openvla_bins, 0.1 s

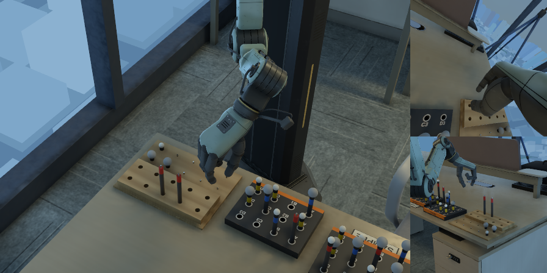R 37 92 1399, -6 75 66, -84 32 -44, 13, tips 19 33 148, 20 79 150, 8 52 89, -13 48 80. Camera 1204, 0 -73 -68

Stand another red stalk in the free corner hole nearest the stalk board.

112 126 135 128 128 128 30 128 128 128 128 128 128 128 128 128 128 128 128
